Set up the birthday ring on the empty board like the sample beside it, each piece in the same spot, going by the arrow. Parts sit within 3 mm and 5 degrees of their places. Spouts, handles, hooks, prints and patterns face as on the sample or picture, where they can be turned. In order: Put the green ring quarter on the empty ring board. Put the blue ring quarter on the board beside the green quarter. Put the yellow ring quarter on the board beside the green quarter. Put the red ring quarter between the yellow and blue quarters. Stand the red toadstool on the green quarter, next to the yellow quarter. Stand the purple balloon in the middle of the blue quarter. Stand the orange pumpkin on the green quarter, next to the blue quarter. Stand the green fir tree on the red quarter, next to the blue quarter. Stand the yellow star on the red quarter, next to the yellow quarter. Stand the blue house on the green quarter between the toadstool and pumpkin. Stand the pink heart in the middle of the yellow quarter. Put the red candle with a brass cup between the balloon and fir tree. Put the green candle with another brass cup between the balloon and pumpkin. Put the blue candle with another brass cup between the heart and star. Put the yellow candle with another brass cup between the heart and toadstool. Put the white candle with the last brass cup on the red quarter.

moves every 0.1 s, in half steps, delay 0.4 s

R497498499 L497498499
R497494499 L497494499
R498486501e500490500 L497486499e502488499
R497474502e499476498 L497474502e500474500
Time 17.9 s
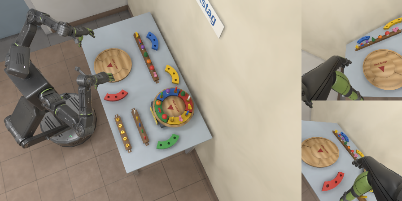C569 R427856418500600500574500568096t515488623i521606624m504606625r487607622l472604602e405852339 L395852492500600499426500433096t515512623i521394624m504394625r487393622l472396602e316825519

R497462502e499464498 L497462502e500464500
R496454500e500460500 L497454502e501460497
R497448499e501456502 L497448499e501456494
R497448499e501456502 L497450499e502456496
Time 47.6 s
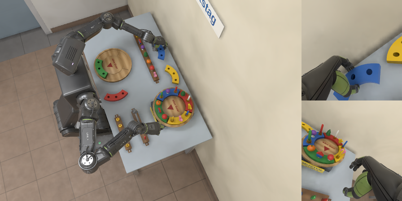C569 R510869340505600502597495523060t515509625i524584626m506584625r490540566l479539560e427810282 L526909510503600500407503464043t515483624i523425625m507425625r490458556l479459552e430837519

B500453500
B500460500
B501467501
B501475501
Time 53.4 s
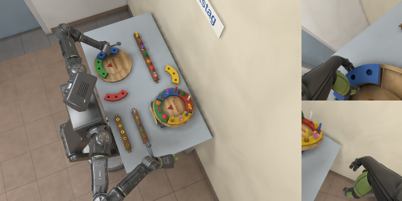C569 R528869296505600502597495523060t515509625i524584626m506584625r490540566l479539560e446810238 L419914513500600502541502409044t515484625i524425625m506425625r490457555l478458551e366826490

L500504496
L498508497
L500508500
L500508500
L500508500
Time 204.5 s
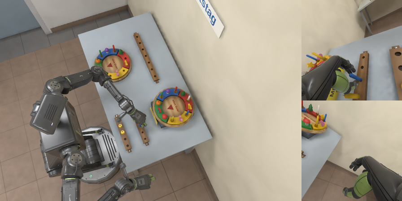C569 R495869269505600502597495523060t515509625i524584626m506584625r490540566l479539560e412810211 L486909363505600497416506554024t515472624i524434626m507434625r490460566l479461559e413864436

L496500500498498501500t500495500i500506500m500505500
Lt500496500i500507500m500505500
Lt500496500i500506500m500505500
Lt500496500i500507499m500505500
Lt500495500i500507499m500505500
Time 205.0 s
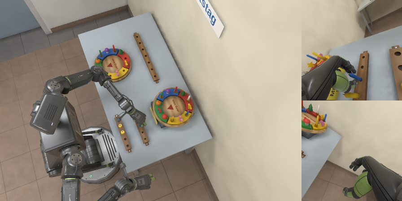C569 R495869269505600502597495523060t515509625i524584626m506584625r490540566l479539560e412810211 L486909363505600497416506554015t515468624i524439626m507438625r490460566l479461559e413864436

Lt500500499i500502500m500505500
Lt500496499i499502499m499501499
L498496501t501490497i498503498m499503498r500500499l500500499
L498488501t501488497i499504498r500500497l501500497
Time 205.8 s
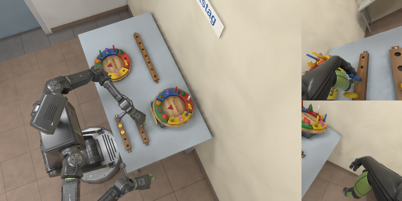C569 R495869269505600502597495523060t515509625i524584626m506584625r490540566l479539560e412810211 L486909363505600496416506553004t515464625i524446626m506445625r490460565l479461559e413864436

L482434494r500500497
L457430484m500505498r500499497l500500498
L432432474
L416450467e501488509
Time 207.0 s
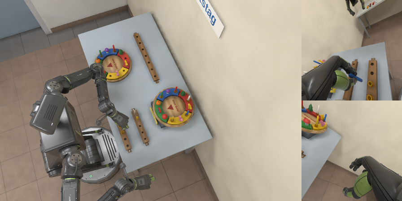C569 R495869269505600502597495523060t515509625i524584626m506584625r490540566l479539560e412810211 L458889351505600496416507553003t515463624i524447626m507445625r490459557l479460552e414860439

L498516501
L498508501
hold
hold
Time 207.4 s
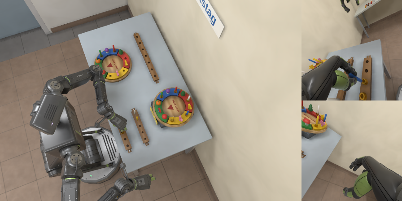C569 R495869269505600502597495523060t515509625i524584626m506584625r490540566l479539560e412810211 L455898351505600496416506554002t515463624i524447626m506445625r490458556l478459551e410866438

hold
L498498501498500501500
L497498499494500501500
L497502499
L498506501497500499500
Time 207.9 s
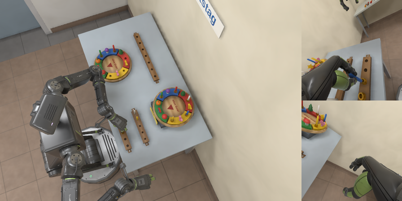C569 R495869269505600502597495523060t515509625i524584626m506584625r490540566l479539560e412810211 L455899351505600496416506554002t515463624i524447626m506445625r490458556l478459551e409867438

L498510501
L498510501
L498510501
L497510502
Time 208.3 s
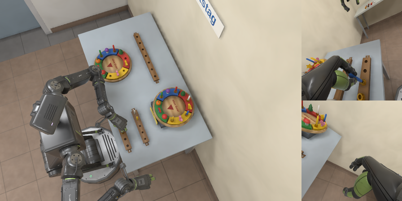C569 R495869269505600502597495523060t515509625i524584626m506584625r490540566l479539560e412810211 L455900350505600493416507554002t515463624i524447626m506445625r490458556l478459551e408867439

L497510502
L498512501
L498512501
L497514502
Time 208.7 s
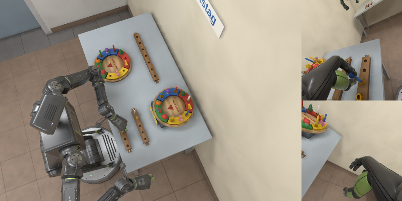C569 R495869269505600502597495523060t515509625i524584626m506584625r490540566l479539560e412810211 L455902350505600493416508554002t515463624i524447626m506445625r490458556l478459551e407868439

L497514502
L498512504
L499510503
hold
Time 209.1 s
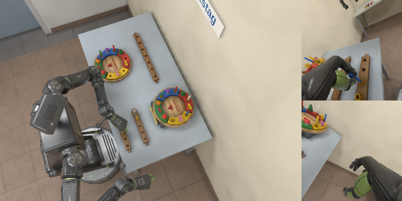C569 R495869269505600502597495523060t515509625i524584626m506584625r490540566l479539560e412810211 L455904350505600493416508554002t515463624i524447626m506445625r490458556l478459551e406869438

hold
hold
L497494502e507492500
L497480502e513486502
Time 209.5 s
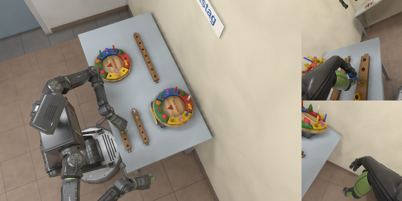C569 R495869269505600502597495523060t515509625i524584626m506584625r490540566l479539560e412810211 L455905350505600493416508554002t515463624i524447626m506445625r490458556l478459551e406870438

L500466500
L499456503
L501444513
L506438529
L515440562500498500500
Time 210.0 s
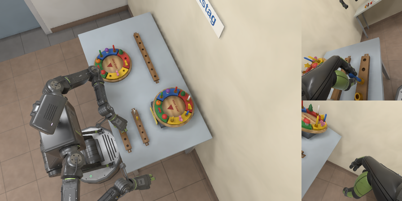C569 R495869269505600502597495523060t515509625i524584626m506584625r490540566l479539560e412810211 L455904350505600493416508554002t515463624i524447626m506445625r490458556l478459551e407868439

L524446591
L526456611
L527468620t500488496i498507497r500499499l500499499
L523480625501498502500
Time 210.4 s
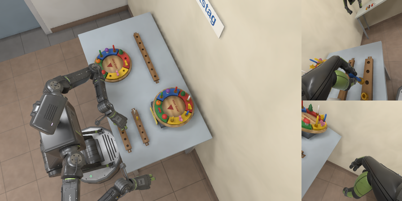C569 R495869269505600502597495523060t515509625i524584626m506584625r490540566l479539560e412810211 L456893353505600493416508554002t515463624i524447626m506445625r490458556l478459551e409863441

L520488624
L515490627500498500500
L508492627e429466534
L499492628
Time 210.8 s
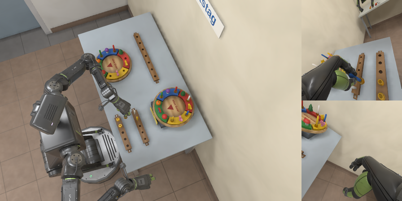C569 R495869269505600502597495523060t515509625i524584626m506584625r490540566l479539560e412810211 L462883376505600493416508553002t515463624i524447626m506445625r490458556l478459551e399852455

L492492627500498500500
L485492627
L481492625
L474496625503500501500
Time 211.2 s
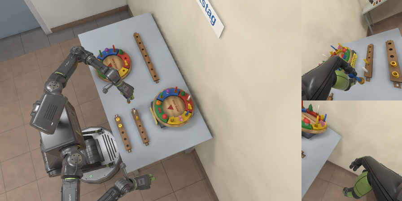C569 R495869269505600502597495523060t515509625i524584626m506584625r490540566l479539560e412810211 L466881403504600493415507552002t515463624i524447625m506445625r490457555l478458550e383845464

L467500622503498501500
L463504622
L461512616
L465522599501500502500
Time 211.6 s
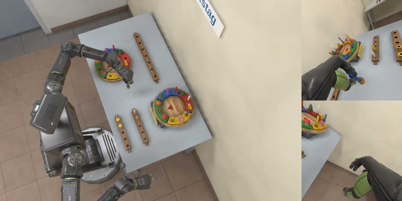C569 R495869269505600502597495523060t515509625i524584626m506584625r490540566l479539560e412810211 L464880431505600493414508551002t515463624i524447625m506445625r490457555l478458550e370840468

L471532582e488496500
L482538554
L487538532
L492536514
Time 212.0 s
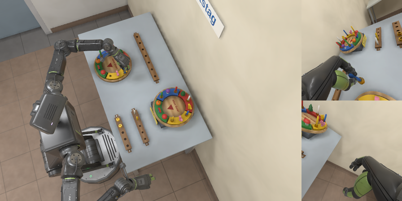C569 R495869269505600502597495523060t515509625i524584626m506584625r490540566l479539560e412810211 L457881457505600494414507550002t515463624i524447625m506445625r490457555l478458550e361838469

L496530505
L498524501
L499516498
L499508498
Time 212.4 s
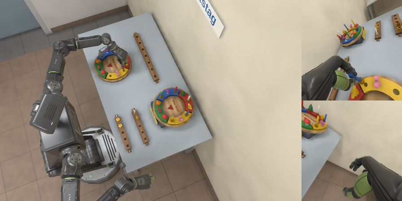C569 R495869269505600502597495523060t515509625i524584626m506584625r490540566l479539560e412810211 L453889471504600494414506550002t515463624i524447625m506445625r490457555l478458550e360839468

hold
hold
hold
hold
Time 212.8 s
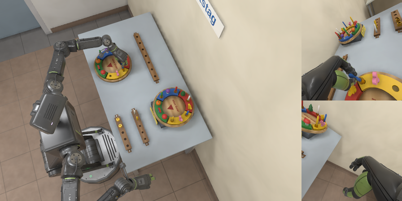C569 R495869269505600502597495523060t515509625i524584626m506584625r490540566l479539560e412810211 L452895471504600495414506550002t515463624i524447625m506445625r490457555l478458550e360841468

hold
L499498498
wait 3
L501498497503500498500
L502500496505500497500
L501504497
L500508500
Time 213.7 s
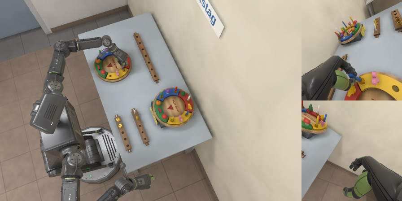C569 R495869269505600502597495523060t515509625i524584626m506584625r490540566l479539560e412810211 L453896471504600495414506550002t515463624i524447625m506445625r490457555l478458550e360841468

L498510501
L497508499
L499508498
L499508498
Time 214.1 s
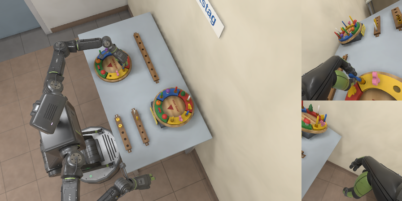C569 R495869269505600502597495523060t515509625i524584626m506584625r490540566l479539560e412810211 L453896471505600497414506550002t515463624i524447625m506445625r490457555l478458550e360841468

L500510500
L498510501
L497508499
L497504499
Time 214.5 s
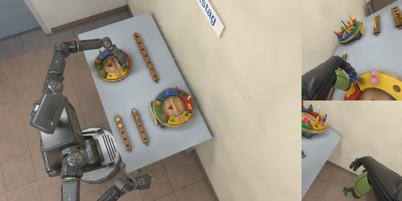C569 R495869269505600502597495523060t515509625i524584626m506584625r490540566l479539560e412810211 L453899471505600497414506550002t515463624i524447625m506445625r490457555l478458550e360842468

hold
hold
Lt500494498i499503498m500504498
L500498500t500499500i500501500m500501500
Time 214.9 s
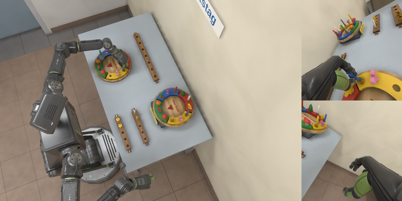C569 R495869269505600502597495523060t515509625i524584626m506584625r490540566l479539560e412810211 L453901471505600497414506550002t515463624i524447625m506445625r490457555l478458550e360843468

L500494500t500502500i500498500m500498500
L499492498t500504500i500496500m500495500
L499486498t500510499i501488500m500489499r500501502l500501501
L498478501i501486500m500489500r500502506l501502505
L498468501t500505500i499491500m500494500r500501505l500501504
L499462498i499497500r500502504l501502506
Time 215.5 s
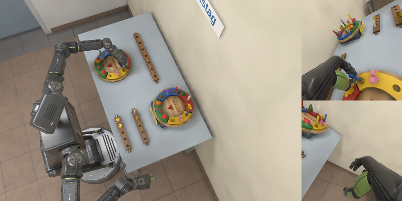C569 R495869269505600502597495523060t515509625i524584626m506584625r490540566l479539560e412810211 L453901471505600497414506550005t515465625i524446626m506444626r490457555l478458550e360843468

L499450498t501499501i499501500m500501500r500501505
L500438493l501501504
L508428467500502500500r500499503
L517426440500506500500t500499500r500500502
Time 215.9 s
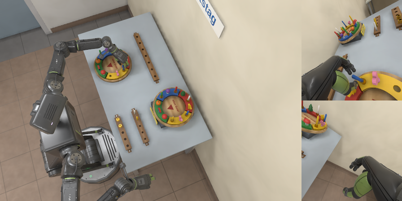C569 R495869269505600502597495523060t515509625i524584626m506584625r490540566l479539560e412810211 L453896471505600497414506550026t514474624i524433625m506433625r490459560l478460555e360841468

L525444411500508500500r500500501e515488502
L531468391500510500500r500500501e529496501
L536486384499510498500
L537496381499512498500
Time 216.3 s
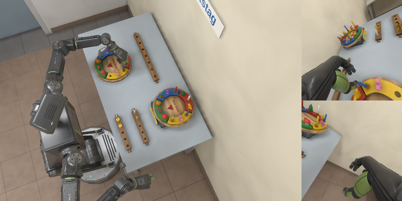C569 R495869269505600502597495523060t515509625i524584626m506584625r490540566l479539560e412810211 L454882466505600497414506551024t515473625i524434625m506434625r490460565l479461559e359838469

L535504382500512500500
L533506383500510500500
L533506383499510498500
L532508381499512498500e575516480
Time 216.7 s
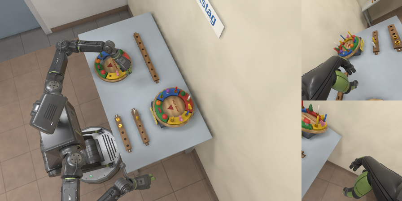C569 R495869269505600502597495523060t515509625i524584626m506584625r490540566l479539560e412810211 L461876443505600497418506557023t515472625i524434625m506434625r490460566l479461559e365837469

L533510383499512498500e579512475
L534510385499510498500
L533518386500510500500
L530526389500510500500
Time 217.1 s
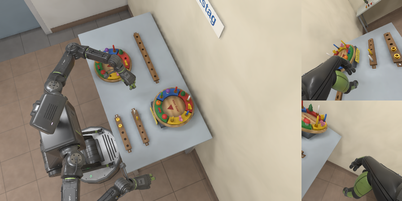C569 R495869269505600502597495523060t515509625i524584626m506584625r490540566l479539560e412810211 L469878417505600496423506564023t515472625i524434625m506434625r490460566l479461559e379842466

L527544396499510498500
L524558413499508498500
L514568442
L505570474499502498500
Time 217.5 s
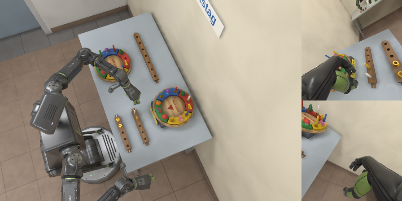C569 R495869269505600502597495523060t515509625i524584626m506584625r490540566l479539560e412810211 L476882391504600496429506570023t515472625i524434625m506434625r490460566l479461559e397846458

L500564493
L498552501
L499538503
L498528501
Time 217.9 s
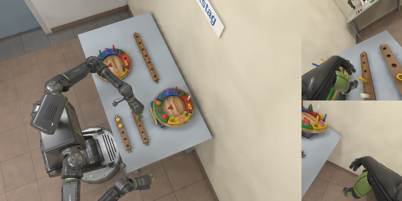C569 R495869269505600502597495523060t515509625i524584626m506584625r490540566l479539560e412810211 L481895374504600495432506573023t515472625i524434625m506434625r490460566l479461559e409853448

L497522499
L496516500
L497508502
hold
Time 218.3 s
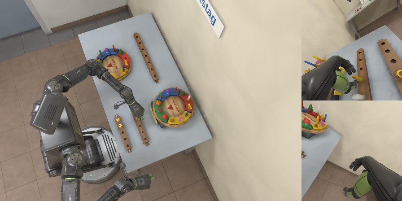C569 R495869269505600502597495523060t515509625i524584626m506584625r490540566l479539560e412810211 L482906374505600495433507573023t515472625i524434625m506434625r490460566l479461559e407859445

hold
hold
hold
hold
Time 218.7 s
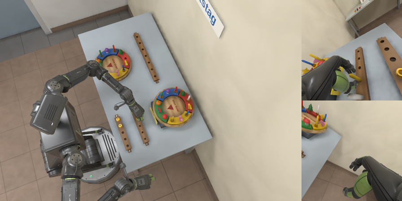C569 R495869269505600502597495523060t515509625i524584626m506584625r490540566l479539560e412810211 L481909374505600495433507573023t515472625i524434625m506434625r490460566l479461559e407861445

hold
L497498502
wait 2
L498498501
Lt500494500i500505500m500505500
hold
Lt500494500i500506500m500505500
Lt500494500i500506500m500505500
Lt500495500i500506500m500505500
Lt500495500i500506500m500505500
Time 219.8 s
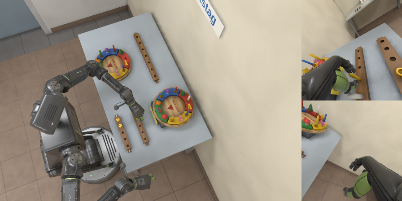C569 R495869269505600502597495523060t515509625i524584626m506584625r490540566l479539560e412810211 L481909374505600495433507573021t515471625i524435626m506435625r490460566l479461559e406861445

Lt500500499i500501499m500505500
Lt500500499m500505500
Lm500505500
Lt501491498i499505499m500500499
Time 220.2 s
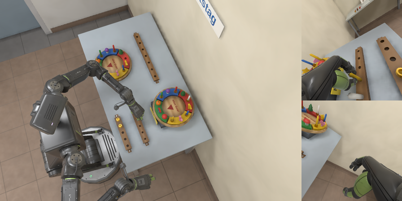C569 R495869269505600502597495523060t515509625i524584626m506584625r490540566l479539560e412810211 L481909374505600495433507573007t515464625i524442626m506442625r490460566l479461559e407861445

Lt501487497i499508499m500501498r500500497l500500498
Lm500502498l501500497
L498496501t501490497m500504497r500500497
L498490501i497508497m500504498r500500497l501499497
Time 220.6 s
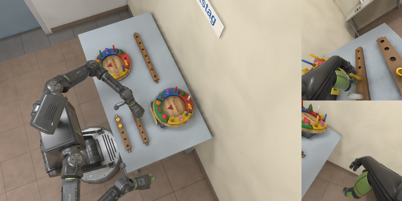C569 R495869269505600502597495523060t515509625i524584626m506584625r490540566l479539560e412810211 L481909374505600495433507573006t515465625i524443625m506447626r490460566l479461559e407861445

L498480501t502491497r500500497e506484506
L497468502m499502499l500500498e507480507
L496458500r500500497l500500498
L492446498
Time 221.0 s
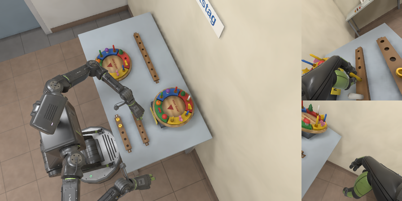C569 R495869269505600502597495523060t515509625i524584626m506584625r490540566l479539560e412810211 L481909374505600495433507573002t514462624i525443626m506447625r490460563l479461557e407861445

L482436494m500501500r500499497l500499498
L458432486
L435434474
L413450467500502500500t503490497i498509497r500499499l500499499
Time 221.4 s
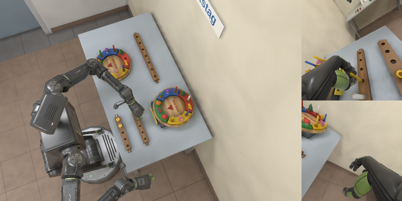C569 R495869269505600502597495523060t515509625i524584626m506584625r490540566l479539560e412810211 L481903374505600495433507573002t514462624i524443626m506448624r490460560l479460554e408858446

L405472465t503488496i498510496
L411500466t503487496i498511496m500502499l500499499
L426522471r499499499
L451538481
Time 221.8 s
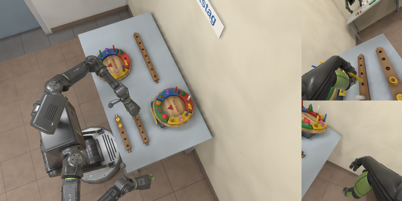C569 R495869269505600502597495523060t515509625i524584626m506584625r490540566l479539560e412810211 L473889371505600495433507573002t514462624i524443626m506447624r490459557l478459552e407853449

L473542491t504487496r499499499
L486540497
L494532499e493510497
L497524499
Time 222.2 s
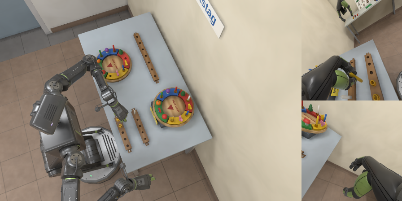C569 R495869269505600502597495523060t515509625i524584626m506584625r490540566l479539560e412810211 L455888364505600495433507574001t514462624i524444626m506447624r490458557l478458551e402856451

L498516501
hold
L498502501i497512496m500501500r500499500
hold
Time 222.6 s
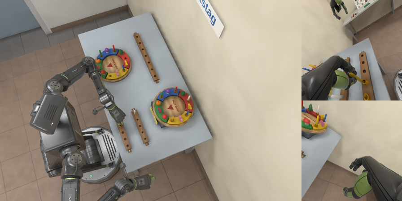C569 R495869269505600502597495523060t515509625i524584626m506584625r490540566l479539560e412810211 L451897362505600495433507574001t514462624i524444626m506447624r489458556l478458551e399860451

hold
hold
L496500505494500499500
L494502506487500498500
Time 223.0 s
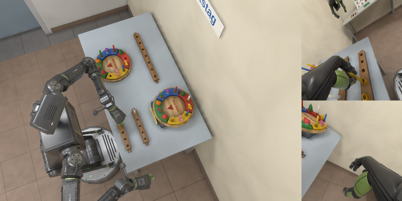C569 R495869269505600502597495523060t515509625i524584626m506584625r490540566l479539560e412810211 L451899362505600495433507574001t514462624i525443626m506447624r489457556l478458551e399861451

L496504505
L498506504
L498510501499500498500
L498510501
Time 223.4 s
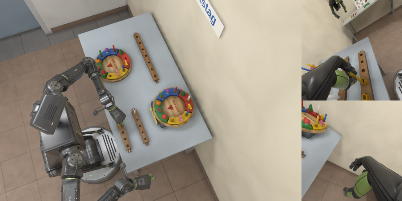C569 R495869269505600502597495523060t515509625i524584626m506584625r490540566l479539560e412810211 L451900362505600494433508574001t514462624i524444626m506447625r490457556l478458551e398861451

L498510501
L497512502
L497512502
L497514502
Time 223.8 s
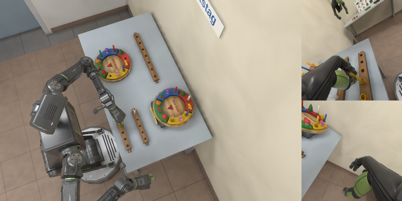C569 R495869269505600502597495523060t515509625i524584626m506584625r490540566l479539560e412810211 L451901363506599489433512573001t514462624i524444626m506447625r490457556l478458551e395862452

L498516501
L498516501
L498512504
L498510504
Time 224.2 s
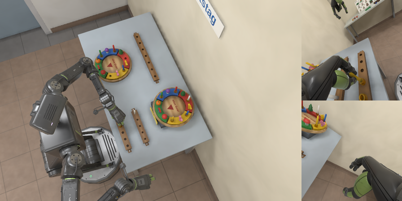C569 R495869269505600502597495523060t515509625i524584626m506584625r490540566l479539560e412810211 L451903363506599489433513573001t514462624i524444626m506447625r490457556l478458551e394863452

hold
hold
L498494501
L498478501t505488496i497512495
